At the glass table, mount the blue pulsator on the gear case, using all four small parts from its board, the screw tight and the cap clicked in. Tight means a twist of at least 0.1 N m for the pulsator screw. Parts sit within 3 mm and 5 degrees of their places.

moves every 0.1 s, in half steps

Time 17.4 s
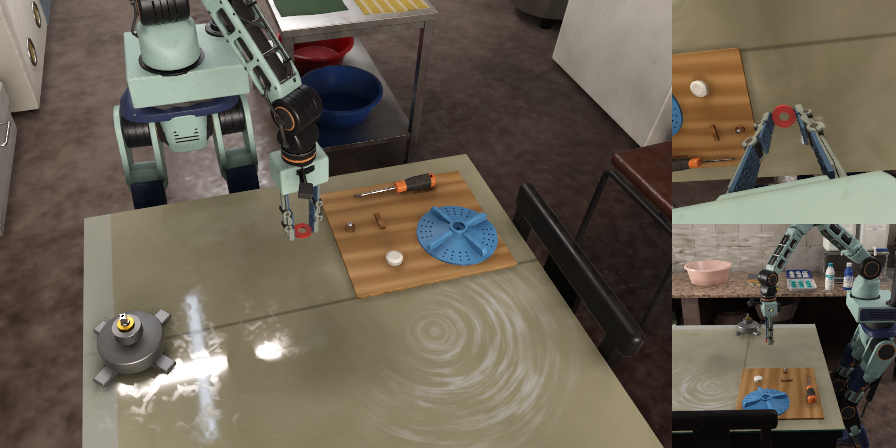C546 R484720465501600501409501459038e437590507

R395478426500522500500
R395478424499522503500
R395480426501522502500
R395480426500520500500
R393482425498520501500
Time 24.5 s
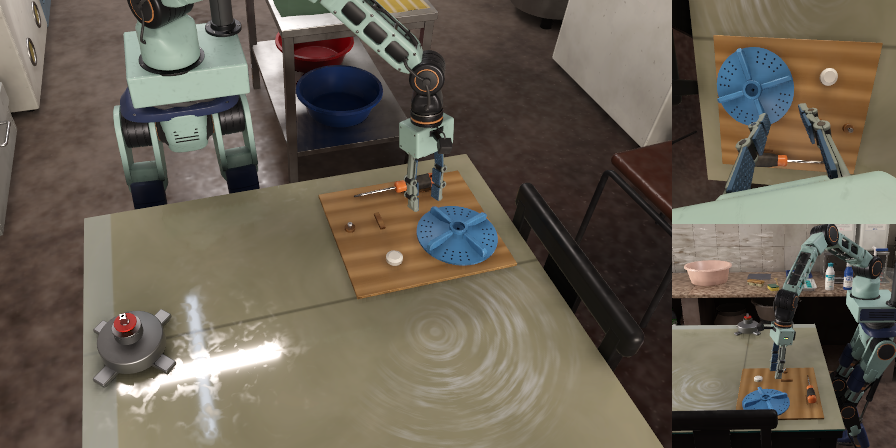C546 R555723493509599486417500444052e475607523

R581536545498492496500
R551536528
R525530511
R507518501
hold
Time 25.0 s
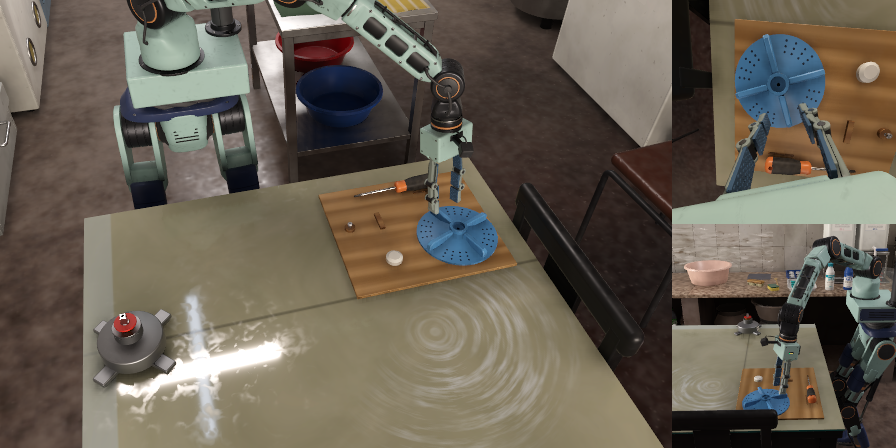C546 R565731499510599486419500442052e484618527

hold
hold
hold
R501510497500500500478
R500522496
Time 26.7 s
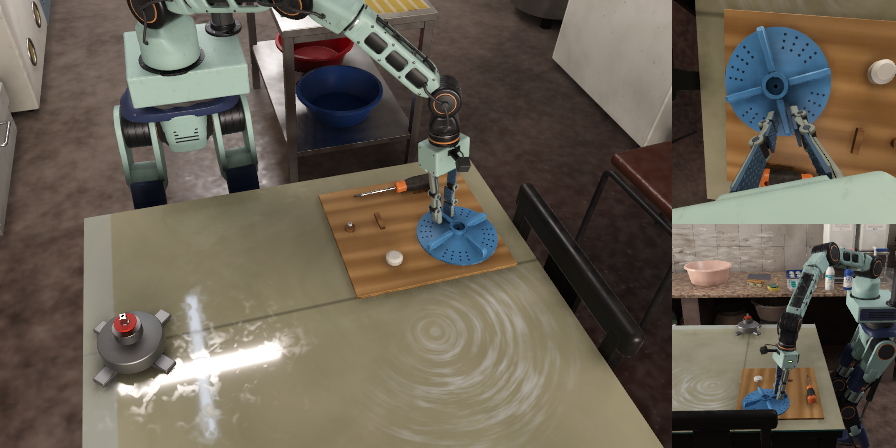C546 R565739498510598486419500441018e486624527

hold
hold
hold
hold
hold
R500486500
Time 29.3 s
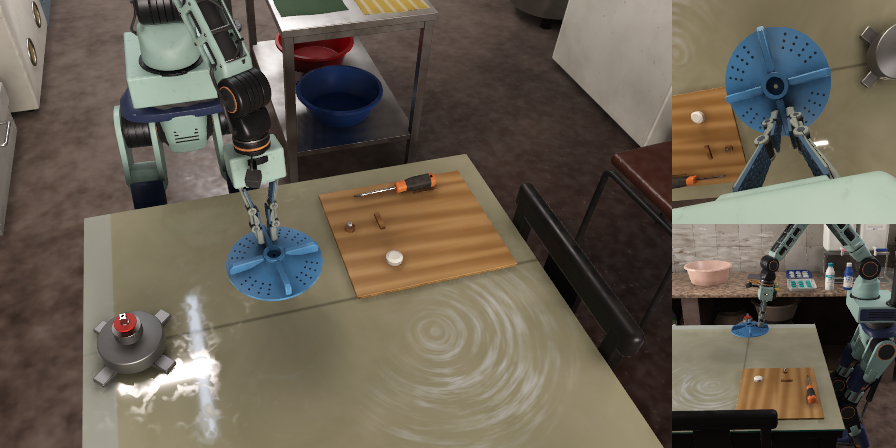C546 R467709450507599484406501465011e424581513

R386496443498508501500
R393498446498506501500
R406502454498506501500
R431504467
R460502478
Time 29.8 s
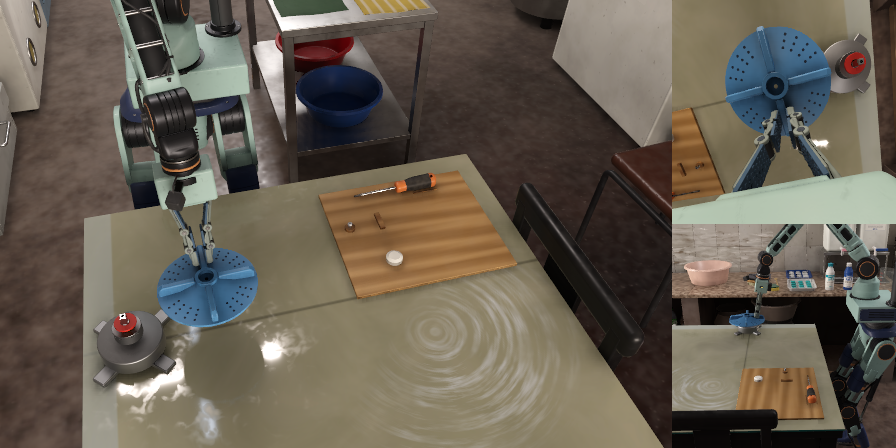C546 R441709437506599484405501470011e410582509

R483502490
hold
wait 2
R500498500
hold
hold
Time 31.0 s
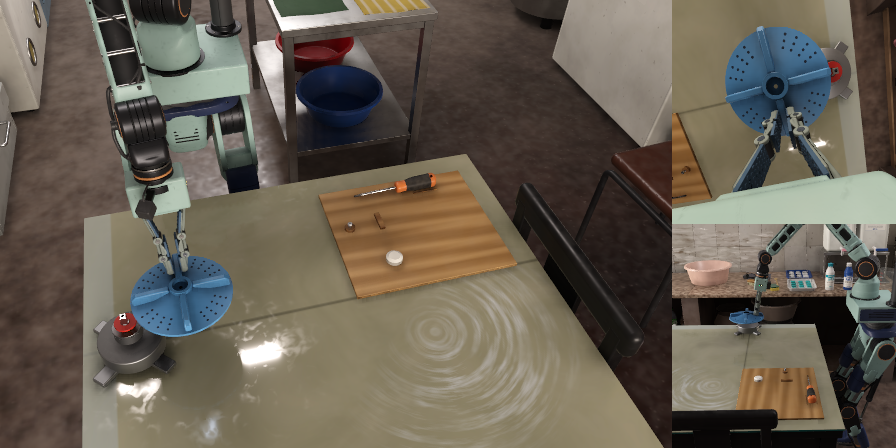C546 R429710433506598483405500470011e403584508

R406504469
R411504471
R421502474498502501500
R444502481
R467502488
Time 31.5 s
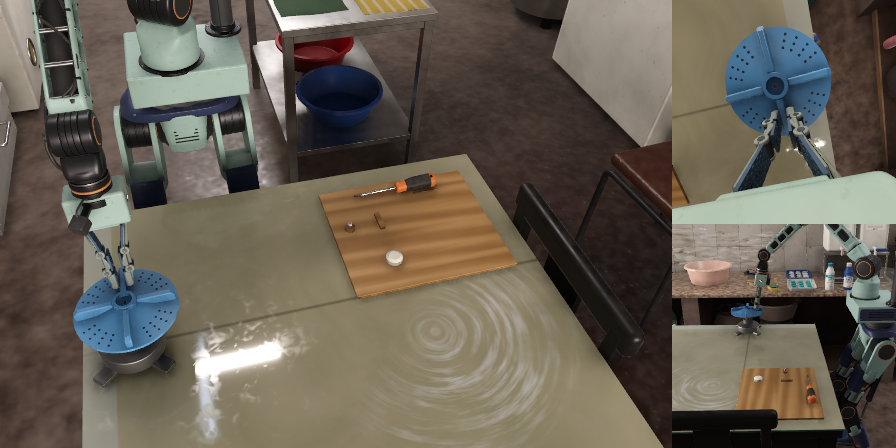C546 R407712426506598484404501471011e391588506

R485502496
R496504500
R500510500
R500514500
R500516500
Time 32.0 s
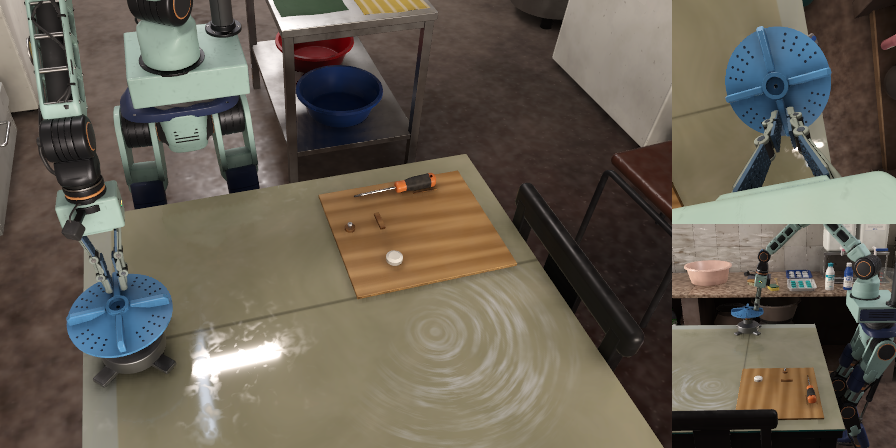C546 R405713425506598483404500471011e390590504

R500514500
R500510500
R500508500500500500500
hold
hold
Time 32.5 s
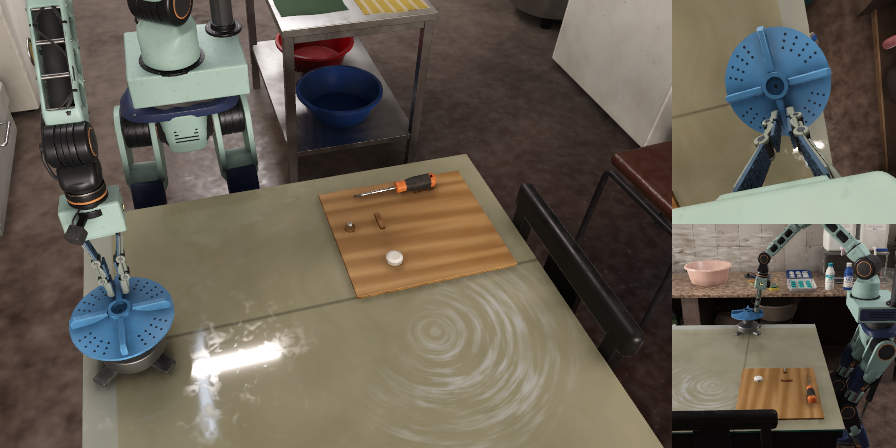C546 R406717426506598484404501471011e390591503

hold
hold
R499500498
R499504498
R499508498
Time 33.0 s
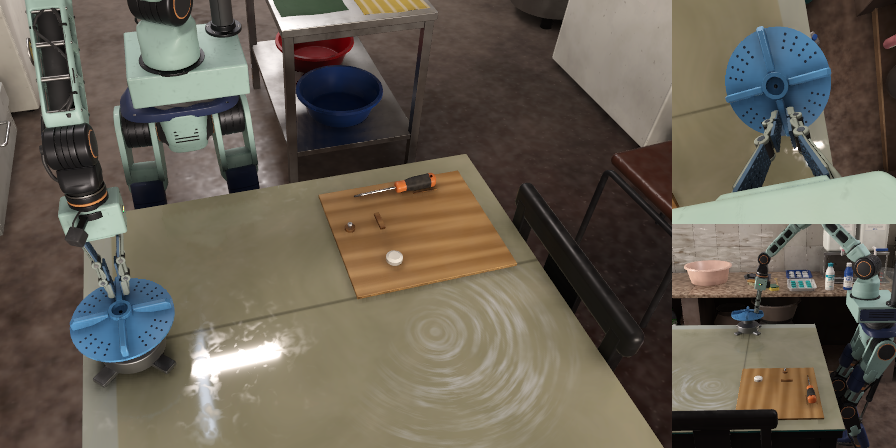C546 R405717426506598484404501470011e390591503

R499512498
R499510498
R499506498
hold
hold
hold
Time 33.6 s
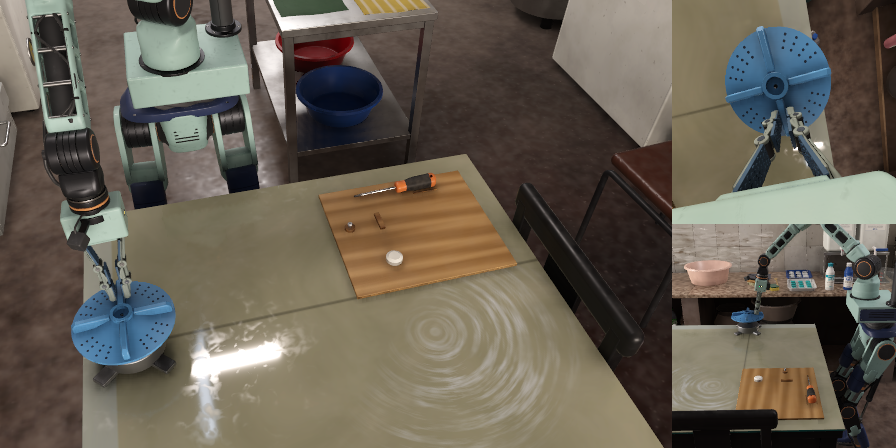C546 R406719426506599484404501470011e390593502

R499500498500500500519
hold
hold
hold
hold
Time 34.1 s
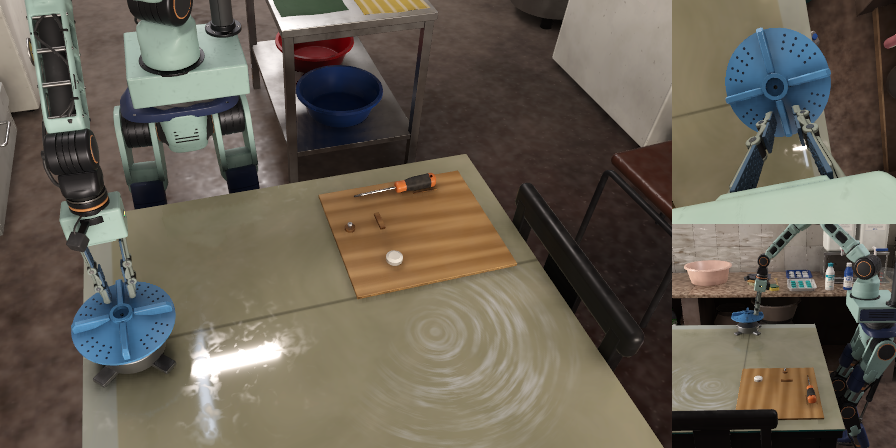C546 R405719425506599484404501470030e390593502

hold
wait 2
R500486500
R501468502
R512446508500498500500
R530438519502494499500
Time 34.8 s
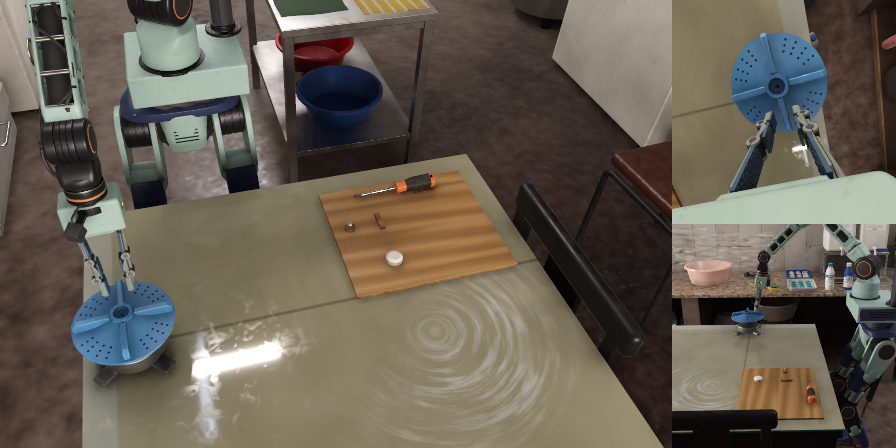C546 R406715426506599484404501470030e391589505

R564454537502492499500
R592478556504488500500
R607496564505484502500e540476517
R608506566505482502500
R610514567507482501500
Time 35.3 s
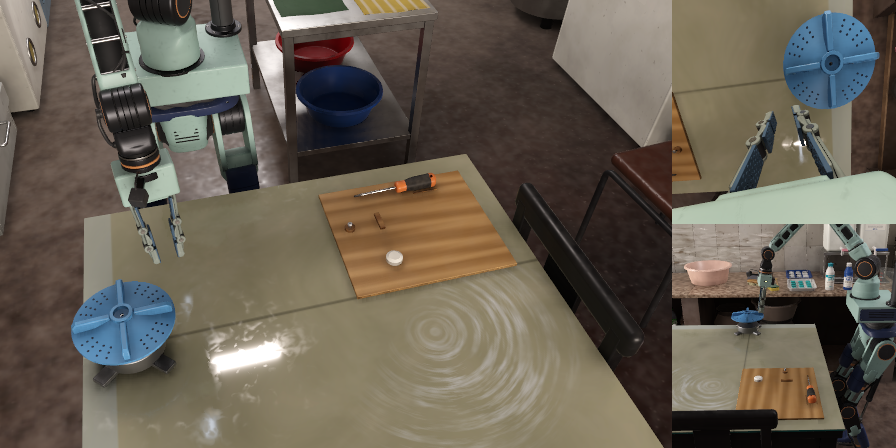C546 R430707440507599487409501459030e401581511

R610518567507480501500
R608520566507480501500
R610522567505478502500
R608522566505478502500
R608522566505478502500
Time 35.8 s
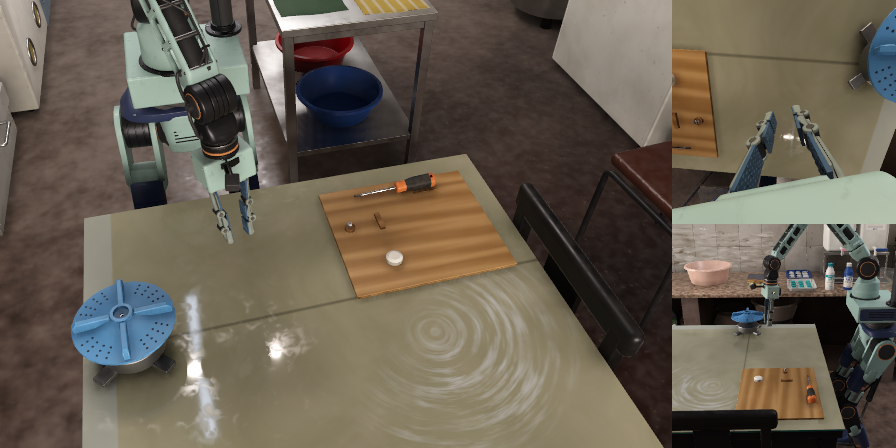C546 R460712458506600494419501442030e416581511

R609524568506478504500
R609524568504478505500
R608522566503480503500e565522493
R608522566503482503500e567526494
R608524566503482503500e574530498
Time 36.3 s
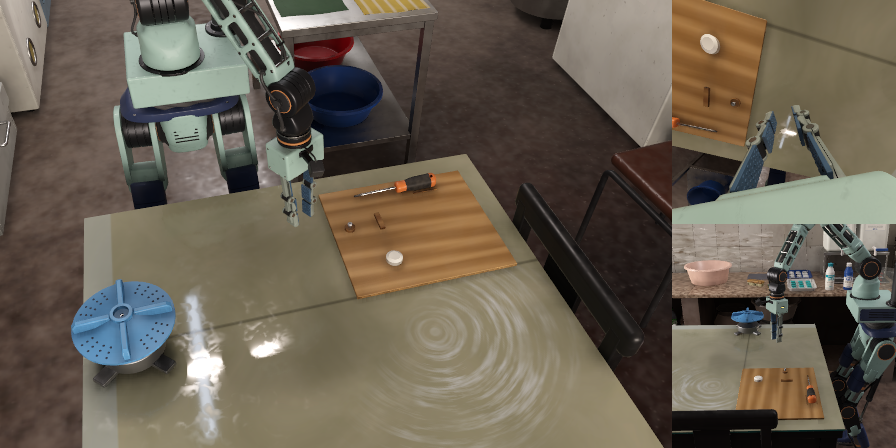C546 R489719477503600499431501427030e435586510

R608528566502484504500e577534501
R596538560501488502500e575540502
R578544549501490502500
R550540528
R523532514
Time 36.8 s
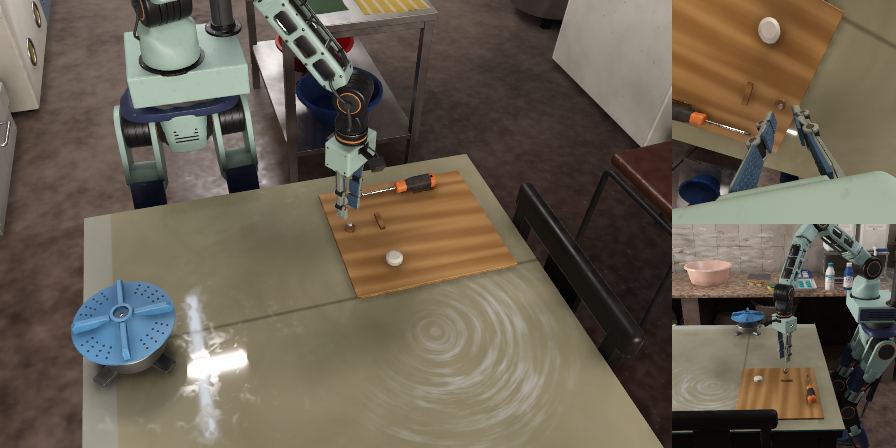C546 R512729491499600500440499420030e454597510

R506518504
hold
hold
hold
hold
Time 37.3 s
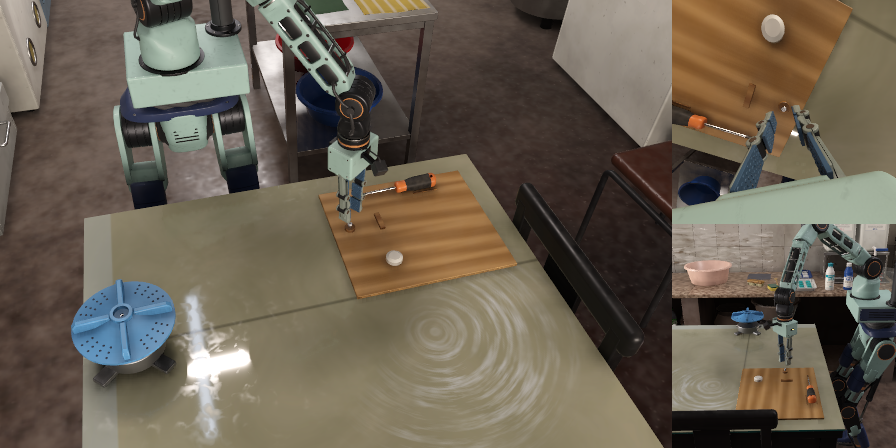C546 R513731491500600500440500420030e455598510

R500510500
R500522500
R500532500
R500534500
R498528501
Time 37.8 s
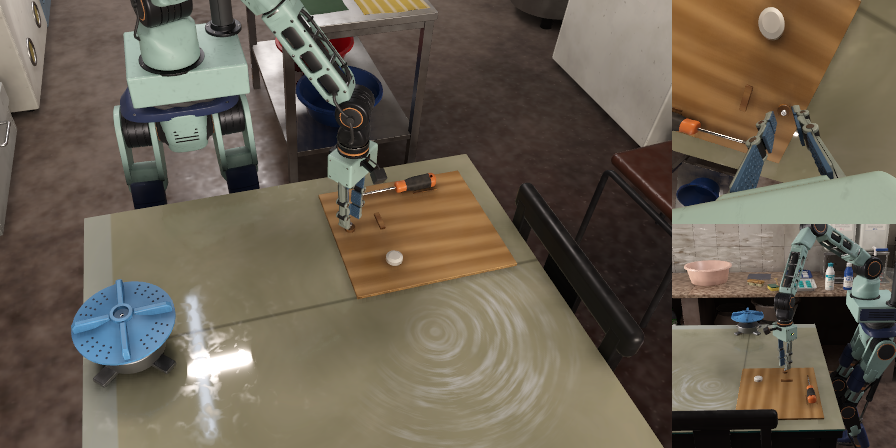C546 R513737491500600500440500420030e457602509

R500518500
hold
R500502500
hold
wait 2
R500500500500500500470
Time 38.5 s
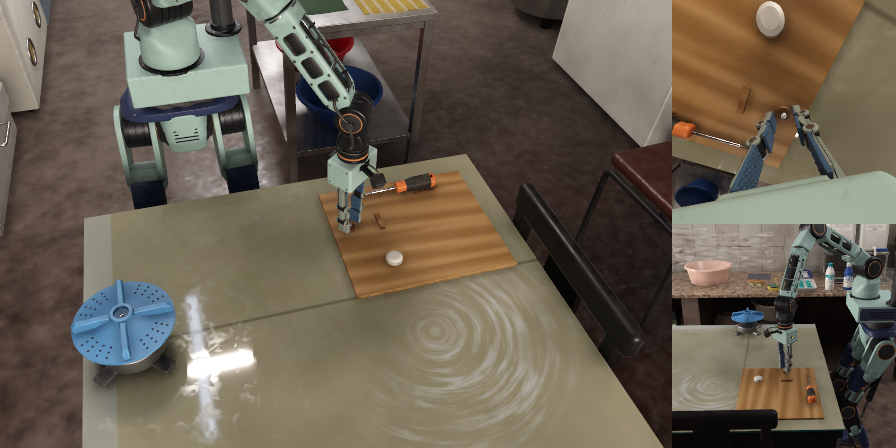C546 R513740491500600500440500420030e458603508

hold
hold
hold
hold
hold
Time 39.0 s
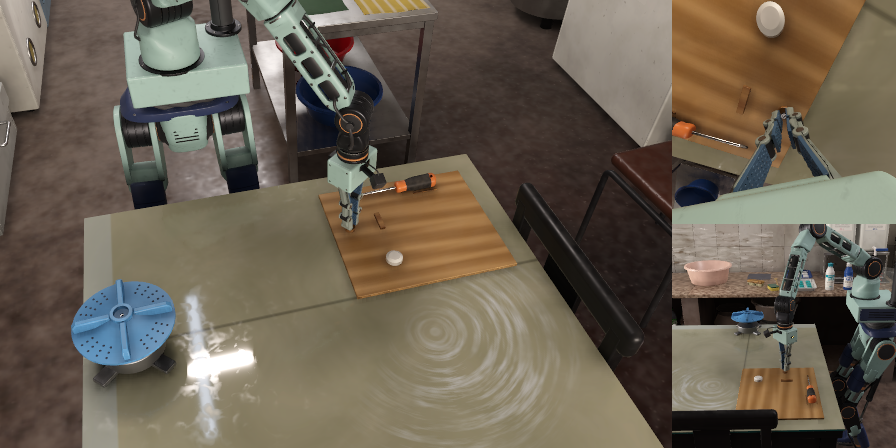C546 R513740491500600500440500420009e458603508

hold
hold
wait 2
R500484500
R497466499
R485446491500502500500
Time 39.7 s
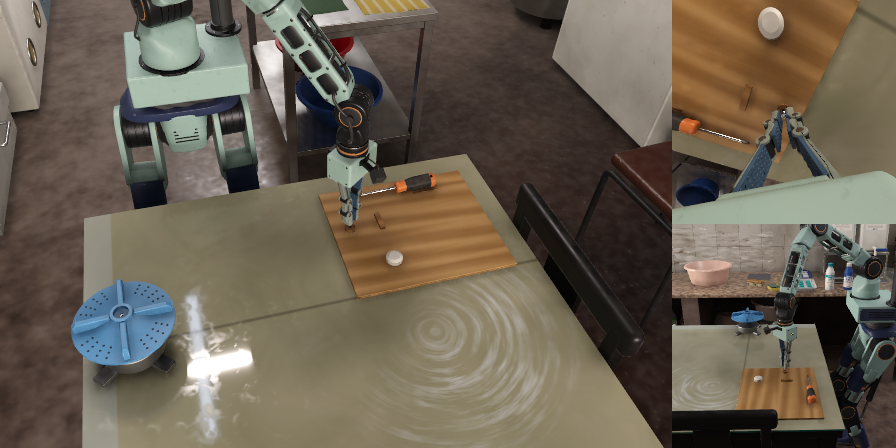C546 R512735491500600500439500420009e457601509

R470436476500506500500
R442438453502514499500
R416450434502520499500
R402462425503524501500
R400472426501526502500
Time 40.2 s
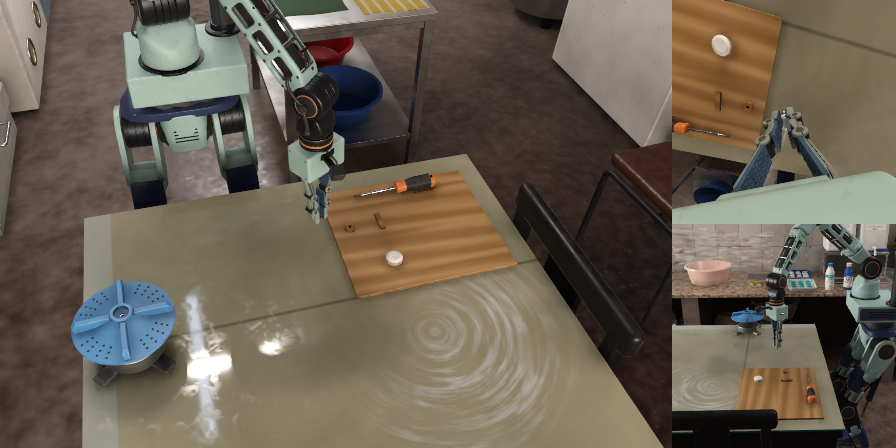C546 R492721476501600500427501432009e440590509

R401476423499528503500e434484490
R401476423500530500500e436488489
R397474421500532500500e441490491
R396474421501532502500e447492493
R398476422501532502500e451498493
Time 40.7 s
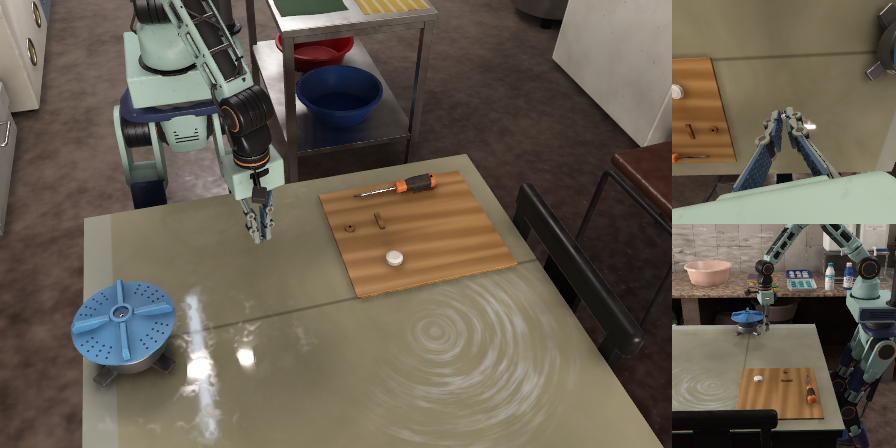C546 R465714455500600501410501456009e424586506

R400476422498534501500e453502492
R400478422498534501500
R398482422500532500500
R398488422500530500500
R396490421498528501500
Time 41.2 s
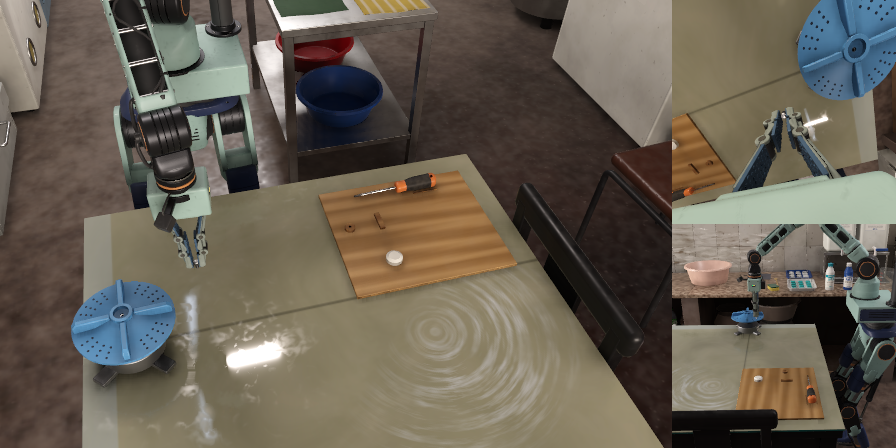C546 R437709434501600500401501484009e411589502

R398494422498526501500
R398500422499524503500
R404508426501520502500
R417512436498516501500
R441516456
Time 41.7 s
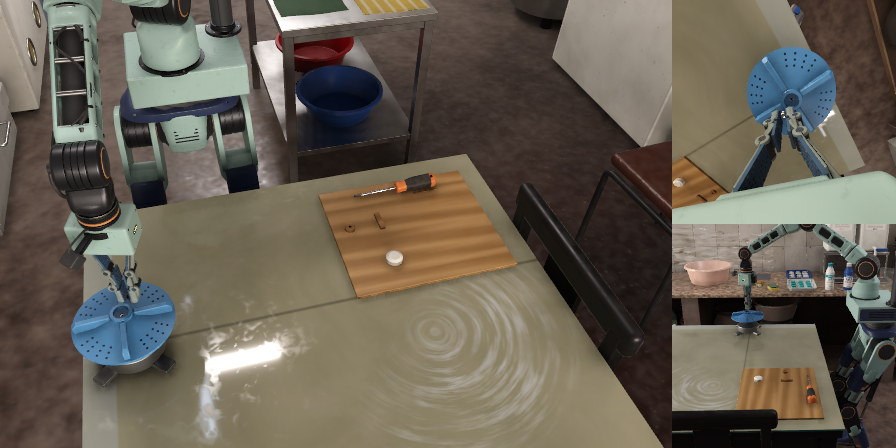C546 R412710415500600500400500503009e402601494

R465518476498504501500
R487512490
hold
hold
hold
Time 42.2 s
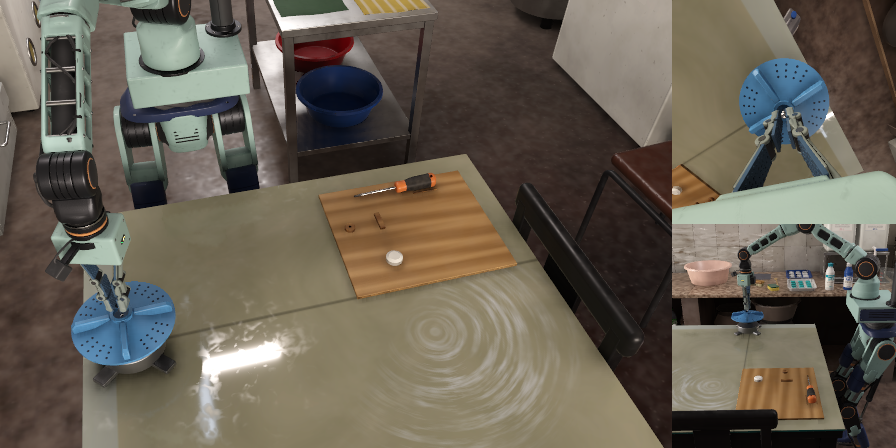C546 R409712413500600500400500504009e401604492

hold
R502502499
R502504499
R500510500
R498514501
R500514500
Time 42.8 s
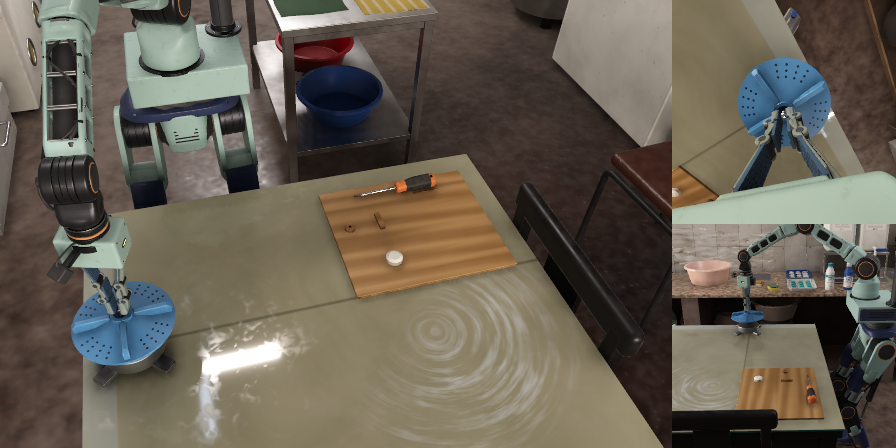C546 R409714413500600500400500504009e401605491

R500514500
R500510500
R500506500
hold
hold
hold
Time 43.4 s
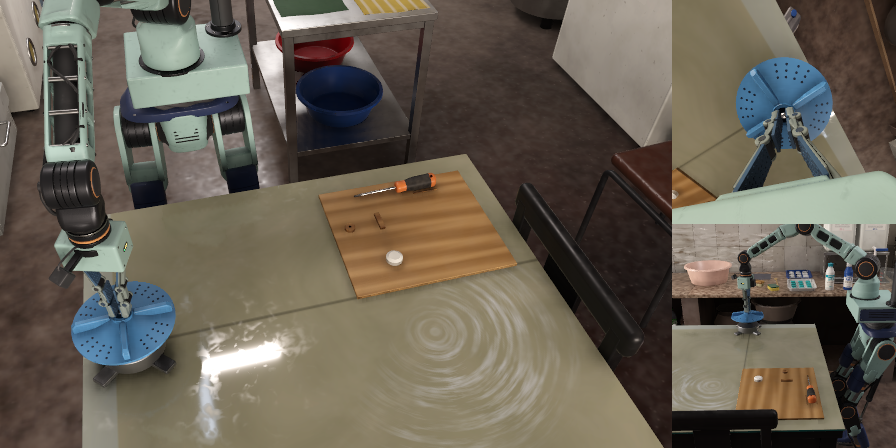C546 R409716413500600500400500504009e401606490

R500502500500500500513
hold
R500502500
hold
hold
hold
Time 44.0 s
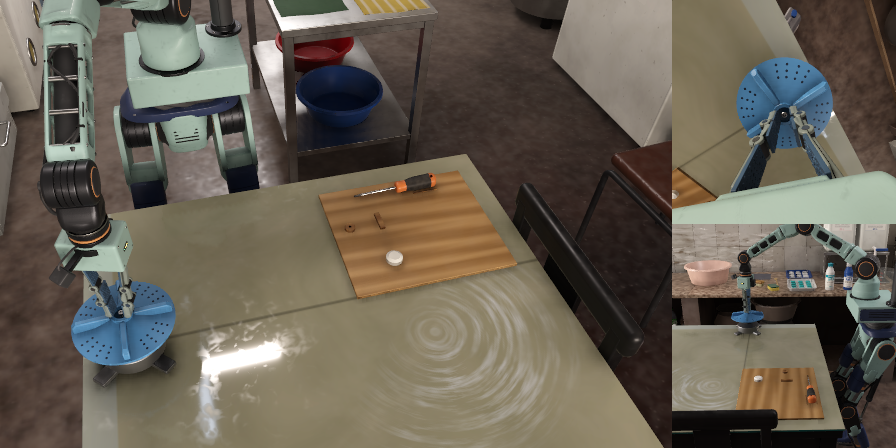C546 R410716413500600500400500504021e401606490

R500488500500500500533
R503472503500498500500
R523456518500492500500
R545454537500486500500e507450530
R572466556500480500500
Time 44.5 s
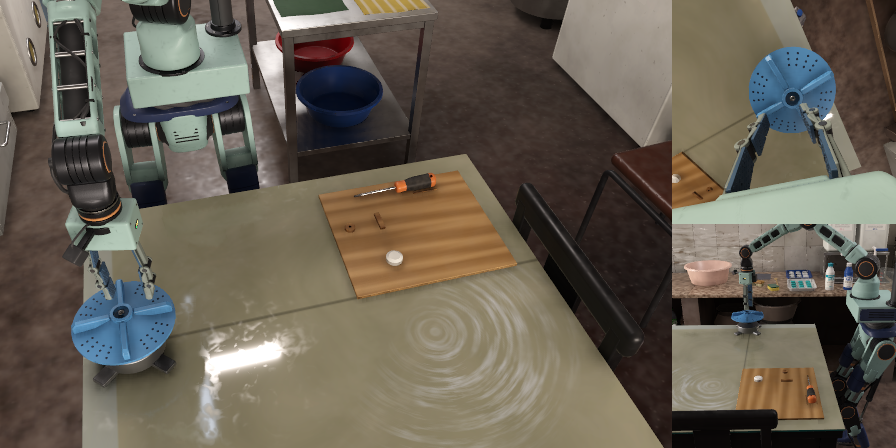C546 R416707418500600500400500497055e402599495

R590486572500474500500
R601500580500470500500
R600504578500468500500
R598508579502464499500
R597512577503462501500
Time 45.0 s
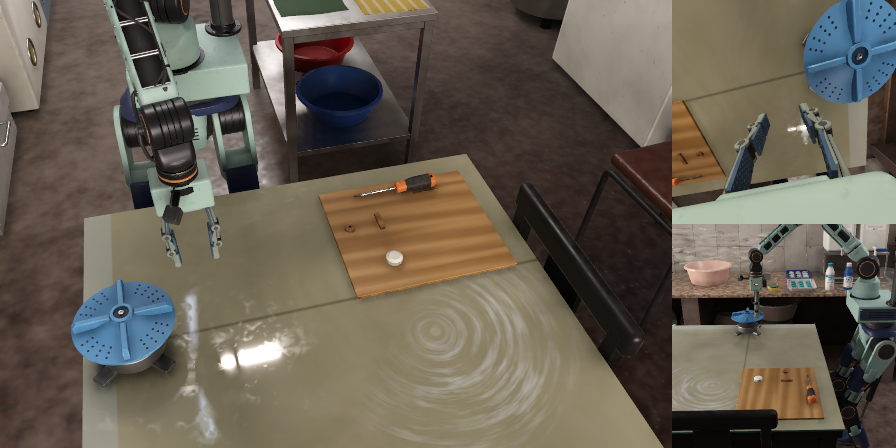C546 R443708439500600500406500467055e411587504

R601512580502460499500
R601512580502460499500
R600512578500458500500e533494512
R597514577500458500500
R598514579502456499500
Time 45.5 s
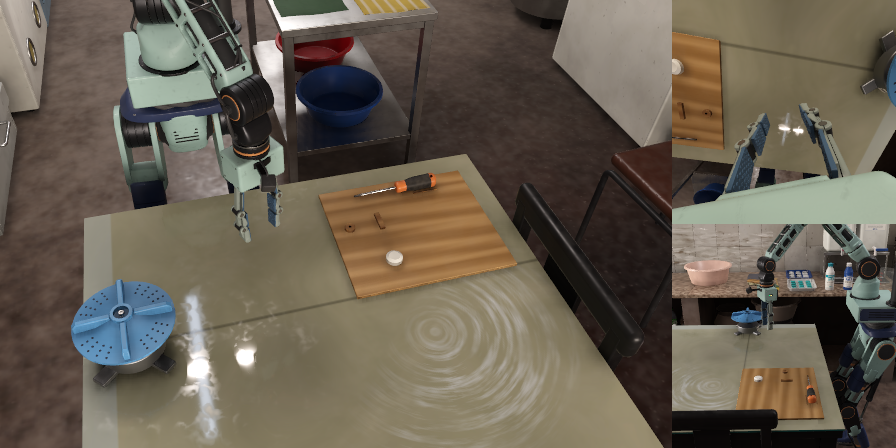C546 R470711461500600499426499433055e421584508

R601512580502454499500
R601512580502454499500
R597512577500456500500
R597512577500456500500
R600512578501456497500
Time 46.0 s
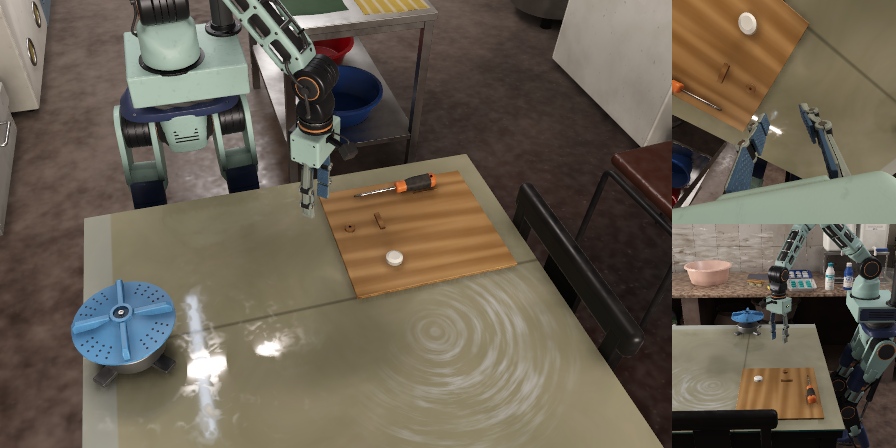C546 R497714482499600500460500408055e436586510

R601514580501456497500
R598514579500458500500
R599512581500460500500
R598512579499462498500e560534508
R597512577499464498500
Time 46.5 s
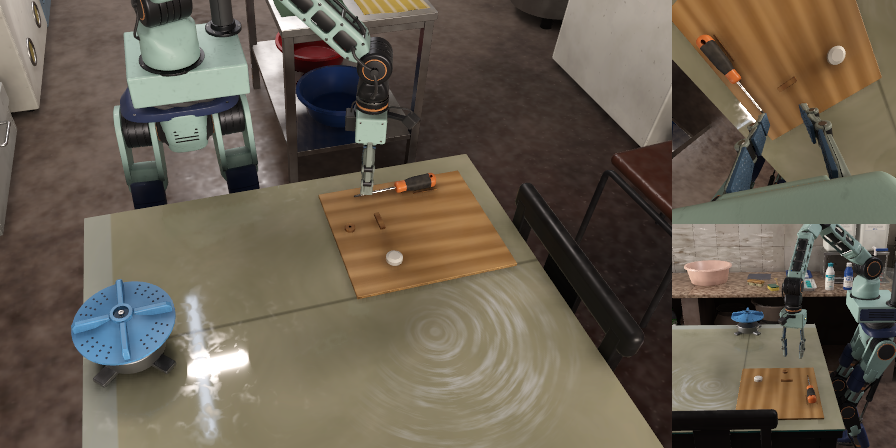C546 R521718502499600500495500400055e453594513

R597512577502468499500
R598514579502470499500
R596520576499472498500
R586530567499476498500
R574538559499482498500
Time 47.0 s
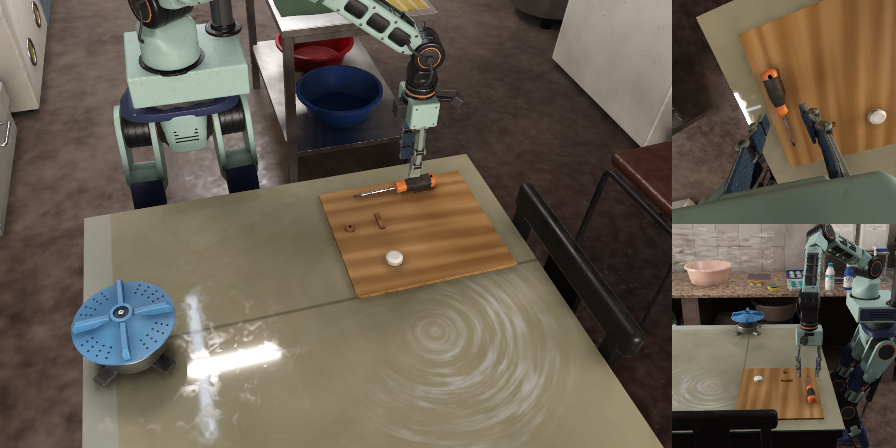C546 R549724524499600500524501403055e473607520

R547538536499490498500
R520530515
R505518502501500497500
hold
hold
